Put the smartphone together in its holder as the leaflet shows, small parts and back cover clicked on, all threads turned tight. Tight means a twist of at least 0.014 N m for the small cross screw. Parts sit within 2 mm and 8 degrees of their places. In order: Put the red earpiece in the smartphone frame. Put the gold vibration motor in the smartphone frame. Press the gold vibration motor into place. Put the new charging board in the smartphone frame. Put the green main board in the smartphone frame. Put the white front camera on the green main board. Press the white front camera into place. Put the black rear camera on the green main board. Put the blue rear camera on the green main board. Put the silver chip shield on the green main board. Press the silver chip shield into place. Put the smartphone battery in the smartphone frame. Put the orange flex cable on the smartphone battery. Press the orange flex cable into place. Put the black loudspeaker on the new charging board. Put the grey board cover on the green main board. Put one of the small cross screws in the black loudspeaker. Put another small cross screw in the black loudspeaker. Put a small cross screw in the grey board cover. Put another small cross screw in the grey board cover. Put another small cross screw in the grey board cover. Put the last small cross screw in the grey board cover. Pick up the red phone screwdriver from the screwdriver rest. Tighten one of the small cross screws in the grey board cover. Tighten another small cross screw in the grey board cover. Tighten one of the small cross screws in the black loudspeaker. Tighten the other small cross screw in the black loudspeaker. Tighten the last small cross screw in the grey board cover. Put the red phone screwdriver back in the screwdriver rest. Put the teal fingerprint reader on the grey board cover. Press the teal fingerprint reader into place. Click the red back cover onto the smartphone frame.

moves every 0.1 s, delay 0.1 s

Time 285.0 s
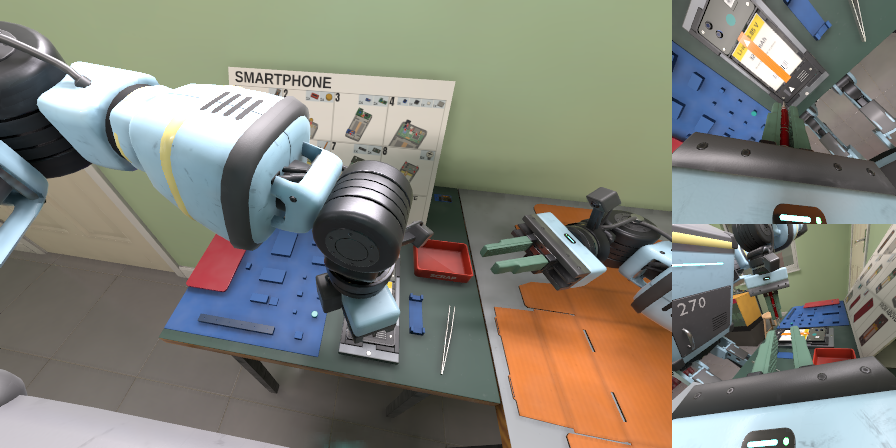C549 R556584303402500482482500598020e628572239 L504596285500600499542499409010e431526305 E509549

L500499500500441501500
L500499500500440500500e501492498
L500500500500440500500
L500500500500440501500e504489497
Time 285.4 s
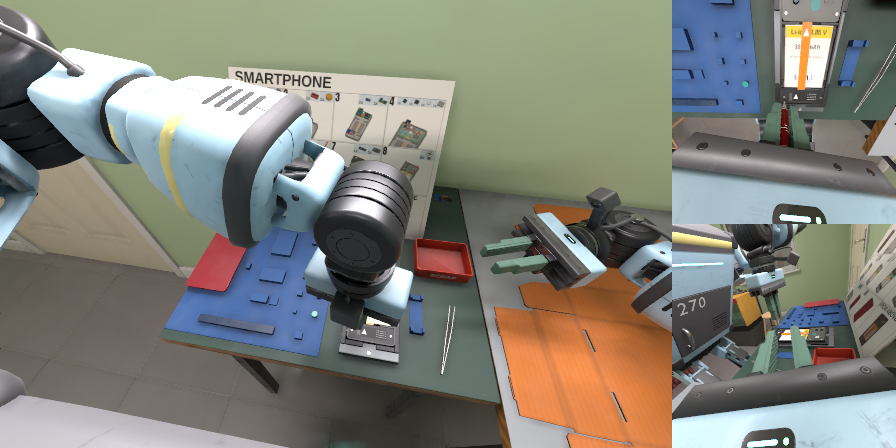C549 R556583303402500482482500598020e628572239 L504596285500600499599500485010e432522304 E509549

L500500500500440501500
L501499500500441500500e503490497
L501500500500441500500
L500499500500440500500e503488496
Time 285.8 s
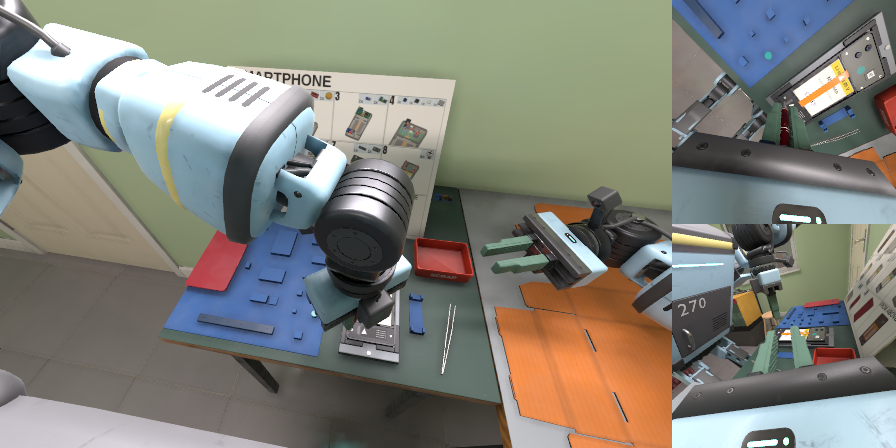C549 R556583303402500482482500598020e628572239 L504596284500600498581501559010e433519303 E509549

L500500500500440500500
L500499500500440500500e503489496
L500500500500440500500e505487495
L500500501500440500500
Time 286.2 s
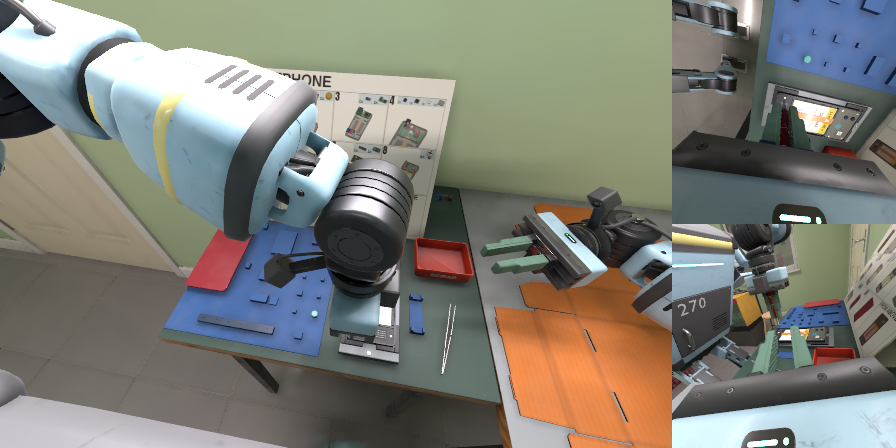C549 R556583303402500482482500598020e628572239 L504595284500600499504501600010e434514301 E509549

L500500501500441500500e504488495
L500499501500440500500
L500499500500440500500e505485493
L500500500500440500500e506483492
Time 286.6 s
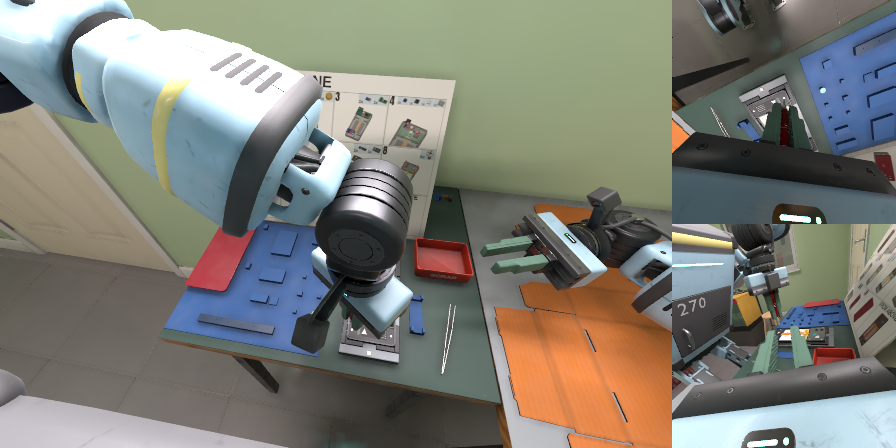C549 R556583303402500482482500598020e628572239 L504596285500600499424501565010e436509299 E509549

L500500500500441500500
L500499501500454500500e505487493
L500499501500478500500
L500500500500494500500
